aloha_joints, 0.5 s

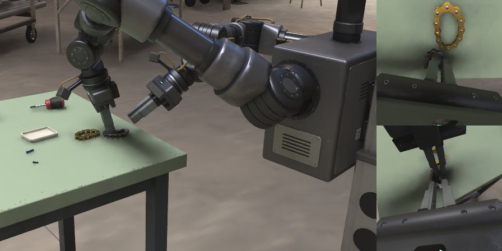R joints 92 -15 -83 94 -54 -33 124, 443 294 44, 36 72 -60, 89 -45 -1, 14. L joints -41 138 30 108 -49 39 -147, 474 347 15, -12 -23 -97, 89 -45 0, 8. Torso joints 544. Camera -474 1112 503, 62 -69 -37, -73 -68 4
[-0.721, 2.415, 0.529, 1.881, -0.862, 0.679, -2.569, 0.07, 1.612, -0.261, -1.441, 1.633, -0.951, -0.568, 2.159, 0.13, 0.544]

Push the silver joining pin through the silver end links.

[-0.721, 2.414, 0.529, 1.882, -0.862, 0.678, -2.569, 0.05, 1.612, -0.261, -1.441, 1.632, -0.953, -0.566, 2.160, 0.13, 0.544]
